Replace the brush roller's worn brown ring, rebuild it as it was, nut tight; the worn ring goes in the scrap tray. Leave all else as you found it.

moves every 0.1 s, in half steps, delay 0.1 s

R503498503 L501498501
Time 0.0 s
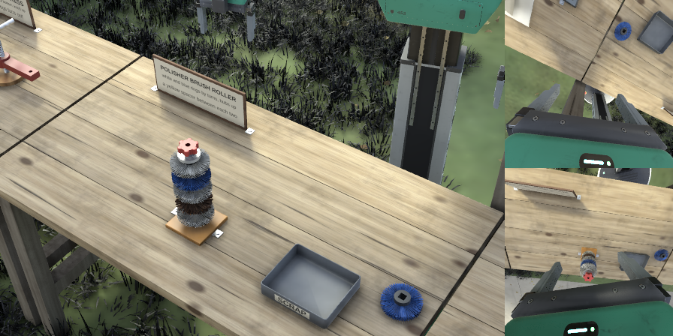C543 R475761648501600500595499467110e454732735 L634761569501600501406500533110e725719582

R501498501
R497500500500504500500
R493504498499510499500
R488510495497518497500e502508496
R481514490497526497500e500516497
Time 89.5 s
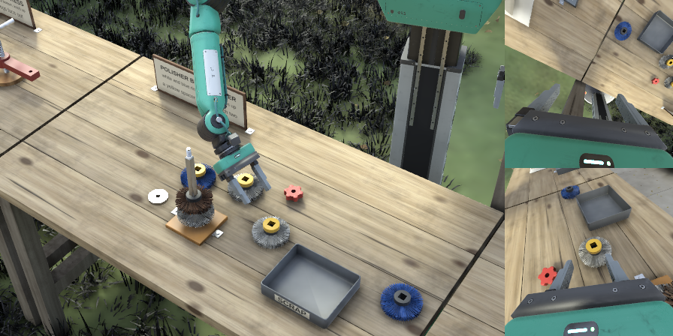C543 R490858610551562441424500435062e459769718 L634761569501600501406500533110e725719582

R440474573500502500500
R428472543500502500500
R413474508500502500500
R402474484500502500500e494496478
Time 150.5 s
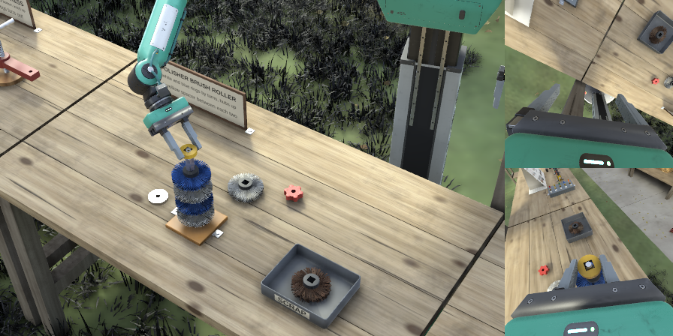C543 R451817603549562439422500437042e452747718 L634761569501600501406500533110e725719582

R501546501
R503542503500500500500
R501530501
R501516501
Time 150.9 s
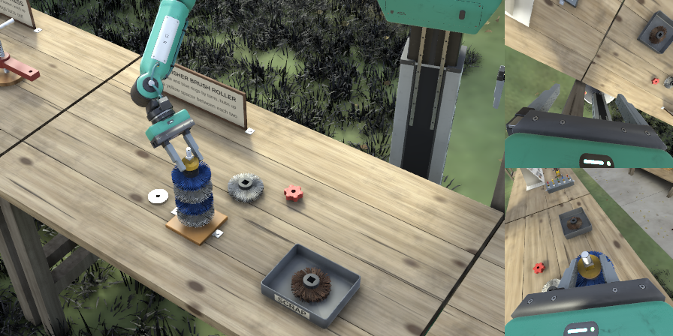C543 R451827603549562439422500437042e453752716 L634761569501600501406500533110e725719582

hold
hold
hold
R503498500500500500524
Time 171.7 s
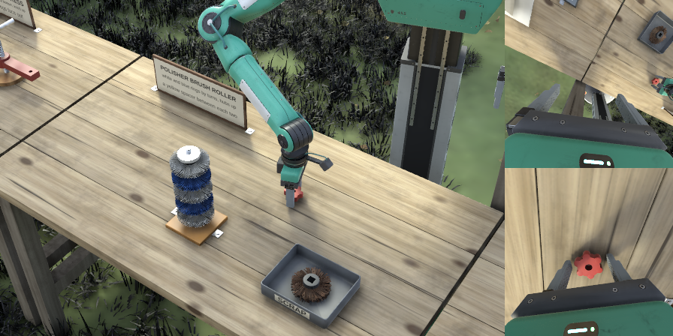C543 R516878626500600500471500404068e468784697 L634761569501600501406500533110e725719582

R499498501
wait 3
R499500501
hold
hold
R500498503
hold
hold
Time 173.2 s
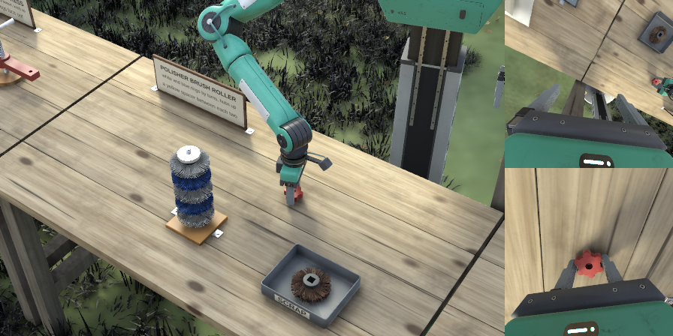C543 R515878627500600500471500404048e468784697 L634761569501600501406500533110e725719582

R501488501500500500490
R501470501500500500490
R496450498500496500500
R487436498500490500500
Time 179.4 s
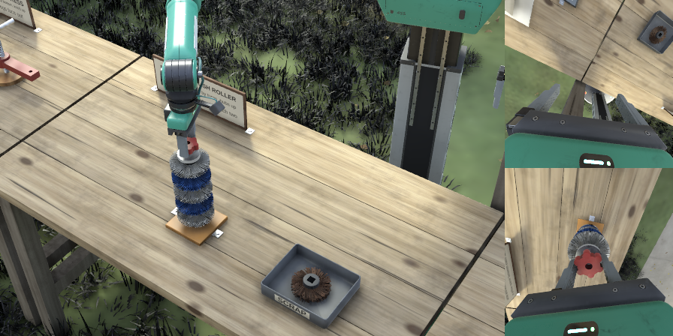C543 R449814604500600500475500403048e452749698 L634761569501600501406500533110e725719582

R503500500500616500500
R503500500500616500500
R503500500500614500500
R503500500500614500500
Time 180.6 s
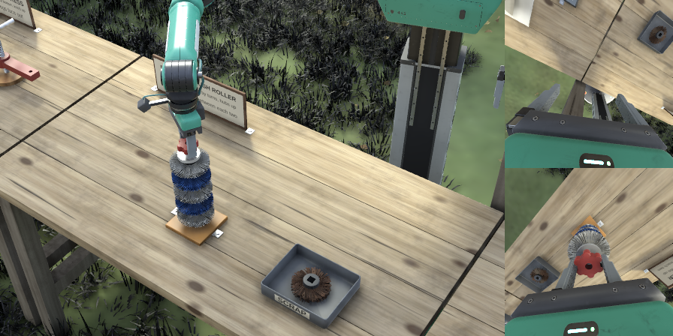C543 R450814604500600500472500596048e453754698 L634761569501600501406500533110e725719582

R501500501499616501500
R501500501500614500500
R501500501500606500500
R501500501500592503500
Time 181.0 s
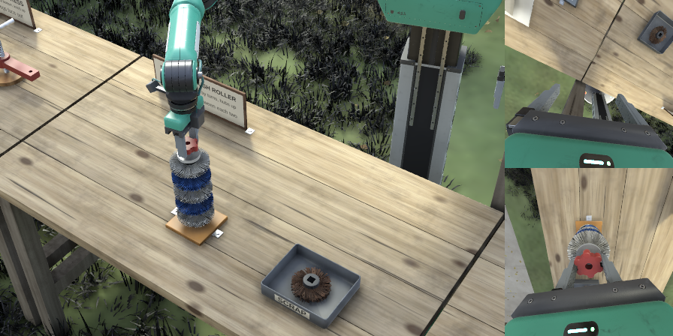C543 R450814604501600500543500590048e454756698 L634761569501600501406500533110e725719582

R501500501501556501500
hold
R501500501500504500500
hold
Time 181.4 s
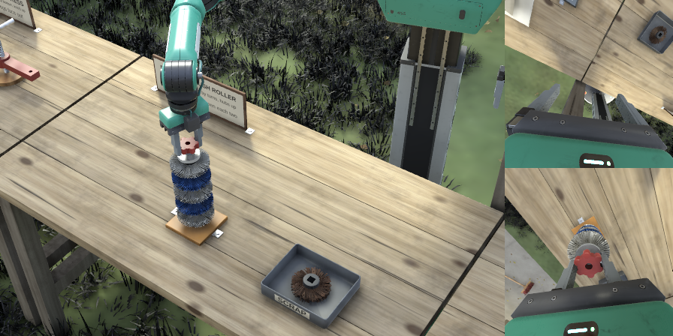C543 R450814604500600500583500556048e454758698 L634761569501600501406500533110e725719582

hold
R501500501500498500512
R501498501500492500500
R501498501500464500500
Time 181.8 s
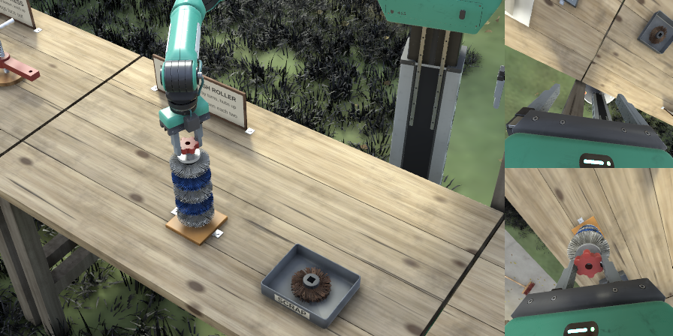C543 R450814604501600500583500555048e454758698 L634761569501600501406500533110e725719582

R501496501500430500500
R503496503500404500500
R503498503500392500500
R503498503499388501500
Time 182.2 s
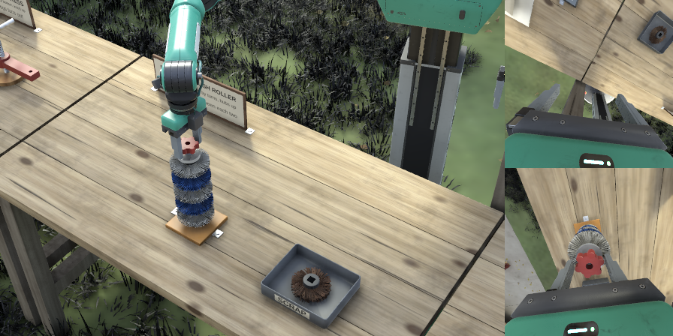C543 R450814604501600500552499586060e454757698 L634761569501600501406500533110e725719582

R501496501499386501500e496486496
R501496501500386500500
R501498501500386500500
R501498501500386500500
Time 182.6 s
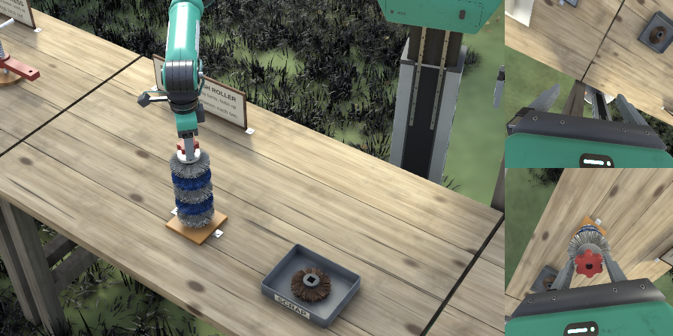C543 R450814604500600500472500596060e453754698 L634761569501600501406500533110e725719582

R503498503500386500500
R503496503500386500500
R503496503500386500500
R501496501500386500500
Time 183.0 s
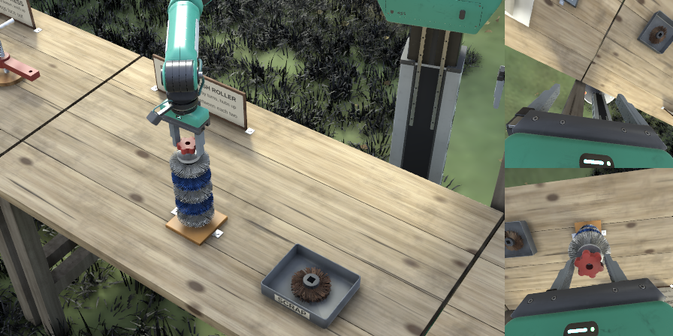C543 R450814604500600500410500544060e453752698 L634761569501600501406500533110e725719582

R501498501500386500500
R501498501500386500500
R501498501500386500500
R501496501500386500500
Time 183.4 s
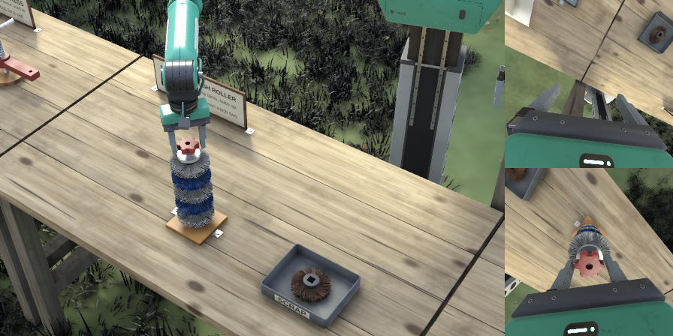C543 R450814604500600500407500463060e452751698 L634761569501600501406500533110e725719582

R503498503500386500500
R503498503500386500500
R503498503500386500500
R501496501500386500500
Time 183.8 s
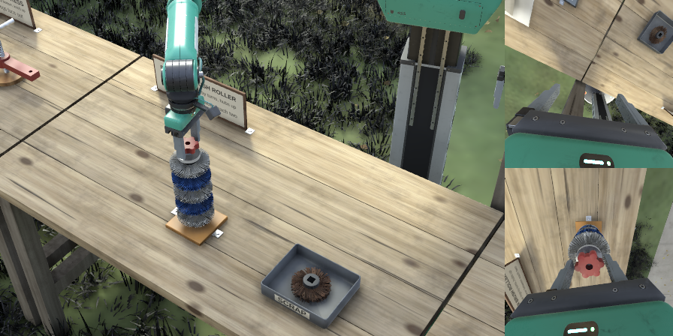C543 R450814604500600500464500407060e452750698 L634761569501600501406500533110e725719582

R501496501500386500500
R501498501500386500500
R501498504501388501500
R501498504501396501500
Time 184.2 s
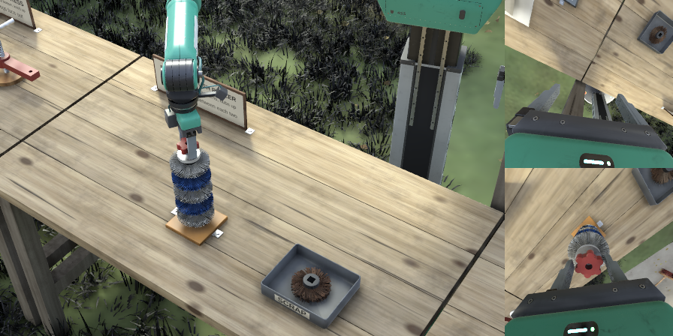C543 R450813604500600500545499411060e452749698 L634761569501600501406500533110e725719582

R501496501500410500500
R503496500500444500500
R501498501500478500500
hold
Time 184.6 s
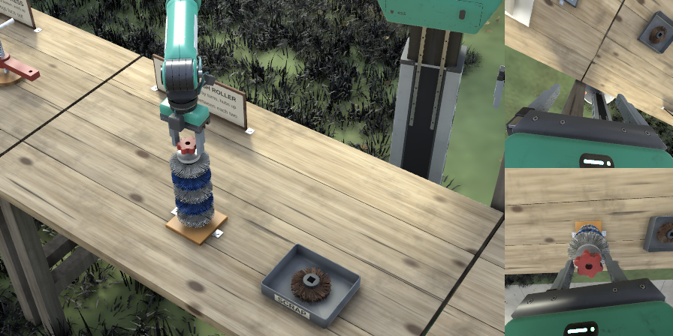C543 R450813605500600500589500454060e452748698 L634761569501600501406500533110e725719582

hold
R501498501500502500460
R503500503500506500460
R504500502500536500460e500498494
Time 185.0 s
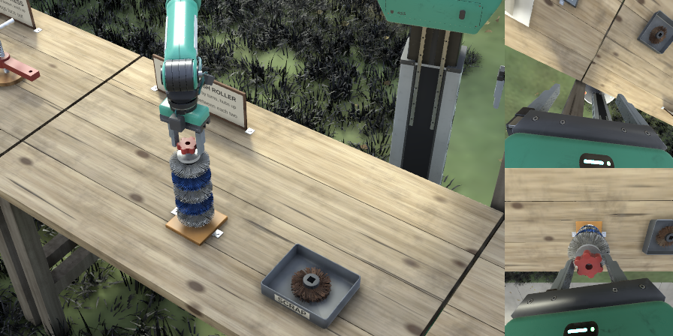C543 R450814605500600500589500455055e452748698 L634761569501600501406500533110e725719582

R503500503500570500490
R503500503500594500490
R501500501500608500490
R501500501500614500500
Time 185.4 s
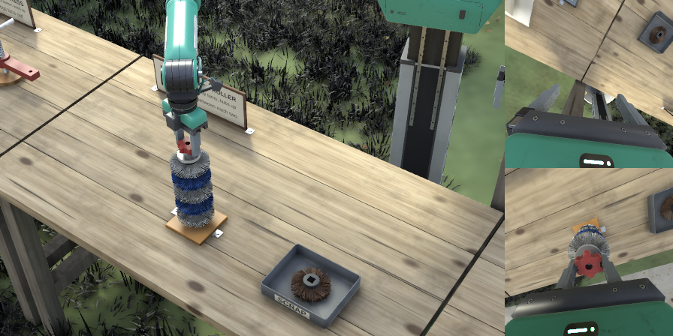C543 R450814605500600500562500422048e452748698 L634761569501600501406500533110e725719582

R501500501500614500500
R501500501500614500500
R503500503499614501500
R503500503499614501500
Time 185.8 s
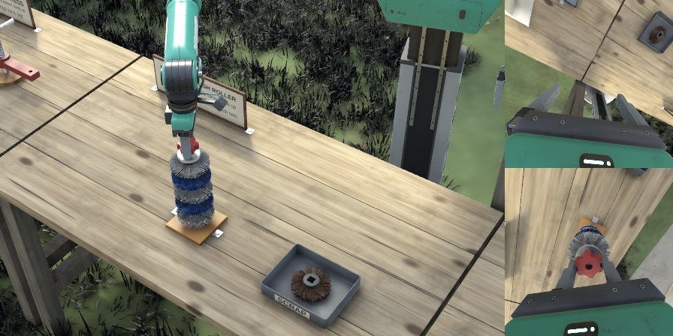C543 R450814604500600500485500401048e452749698 L634761569501600501406500533110e725719582

R501500504500614500500
R501500504500614500500
R501500504500614500500
R503500503500614500500
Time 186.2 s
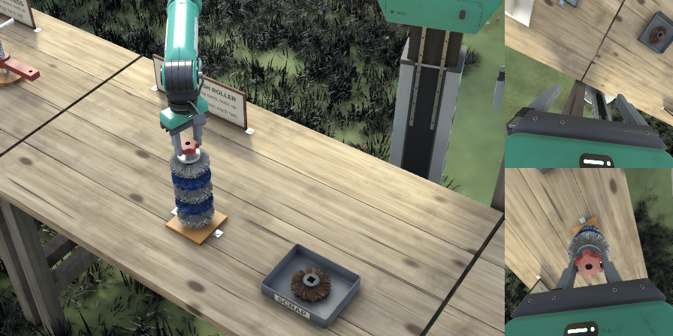C543 R450814604500600500417500445048e452751698 L634761569501600501406500533110e725719582

R503500503500614500500
R503500503500614500500
R501500504501614501500e502504496
R503500503501614501500
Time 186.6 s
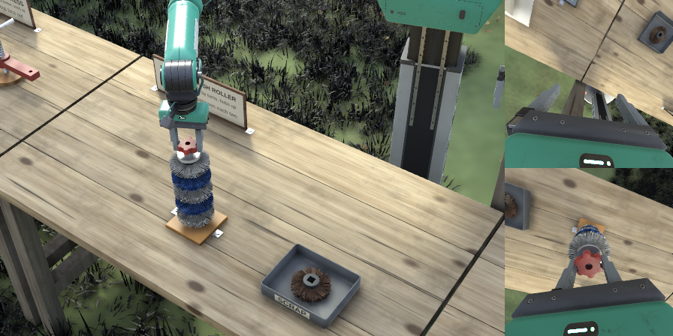C543 R450814604501600500403501524048e453752698 L634761569501600501406500533110e725719582

R503500503500614500500
R503500503500614500500
R503500503501614501500
R503500503501614501500
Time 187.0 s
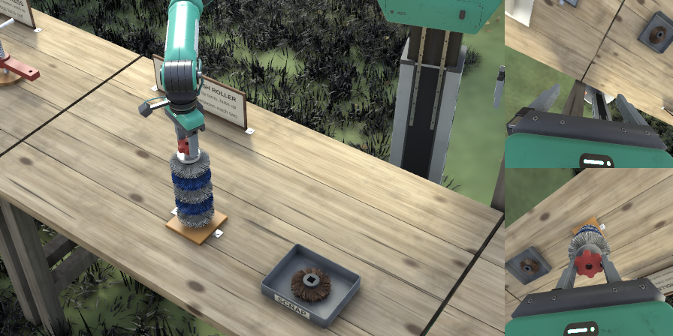C543 R449814604500600500453500588048e453753698 L634761569501600501406500533110e725719582

R503500503500614500500
R503500503500616500500
R503500503500614500500
R503500503500606500500
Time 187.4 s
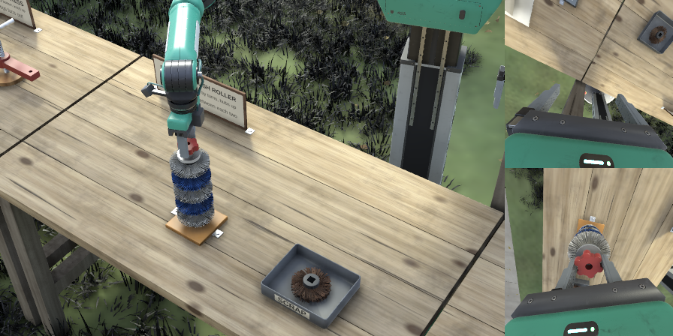C543 R449814604500600500534500594048e454755698 L634761569501600501406500533110e725719582

R503500503500590500500
R501500501500556500500
hold
hold
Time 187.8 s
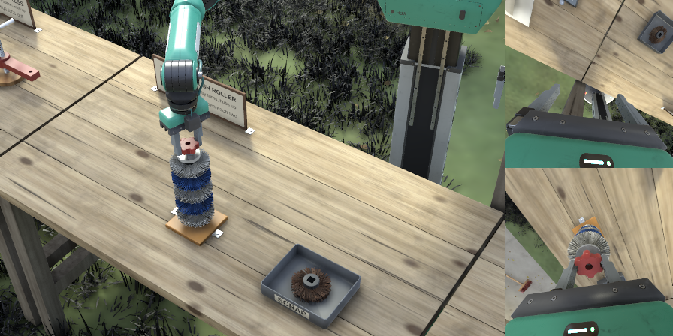C543 R450814605500600500581500559048e454757698 L634761569501600501406500533110e725719582

hold
R501498501500500500512
R501496501500494500500
R501496501500464500500
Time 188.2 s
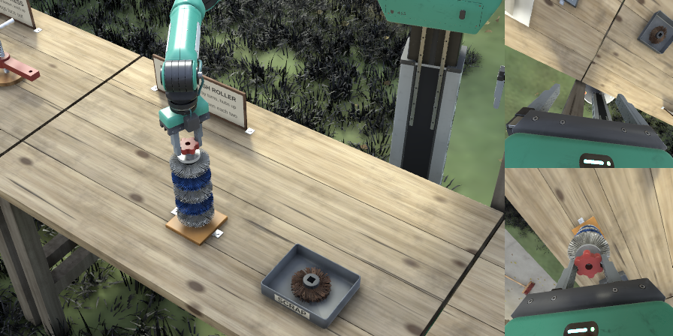C543 R450814605500600500583500555057e454757698 L634761569501600501406500533110e725719582

R501496501500430500500
R503498503500404500500
R503498503500392500500
R503496500500386500500
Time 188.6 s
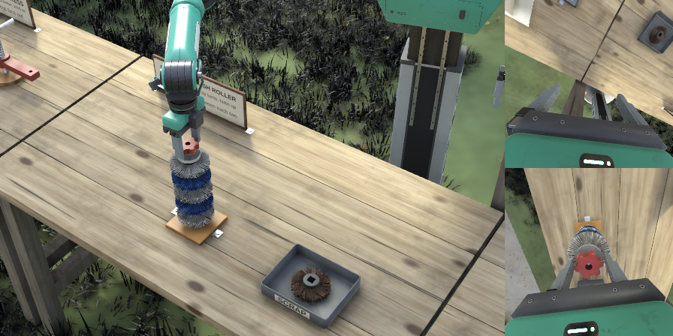C543 R450814605500600500543500590060e454756698 L634761569501600501406500533110e725719582

R501496501500386500500
R501498501500386500500
R503498503500386500500
R503498503500386500500
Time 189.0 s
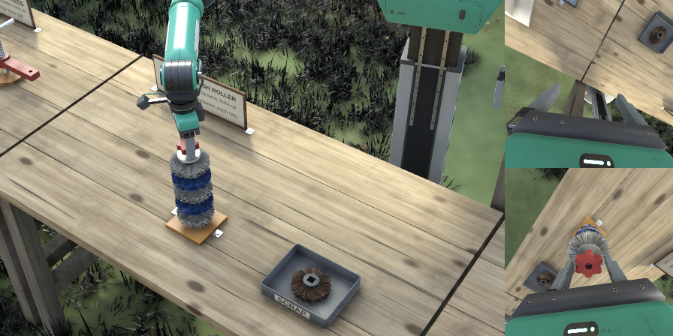C543 R450814604500600500462500593060e453754698 L634761569501600501406500533110e725719582

R501496501500386500500
R501498501500386500500
R501498501500386500500
R503498503500386500500
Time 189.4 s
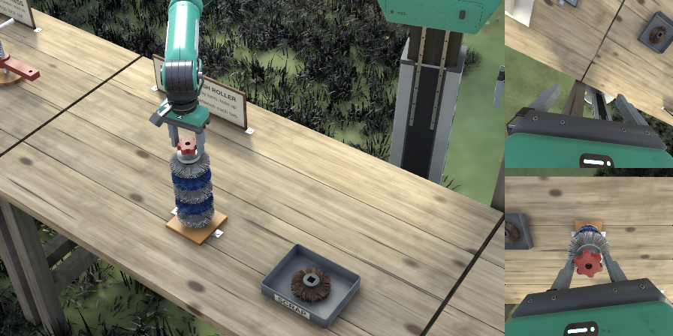C543 R450814605500600501406500534060e453753698 L634761569501600501406500533110e725719582

R503498503500386500500
R501498501499386499500e497488494
R501498501500386500500
R501496501500386500500
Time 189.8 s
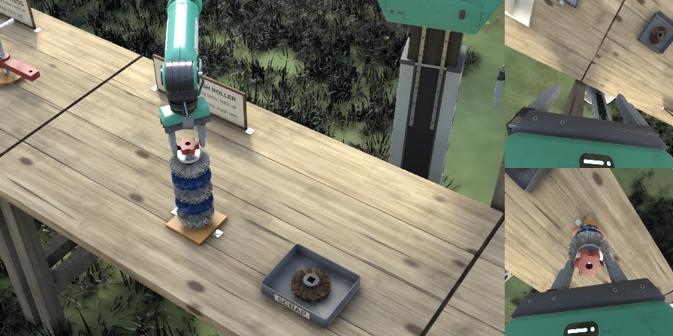C543 R449814605500600500411500454060e452751698 L634761569501600501406500533110e725719582

R504498502500386500500
R501496501500386500500
R501498501500386500500
R501498501500386500500
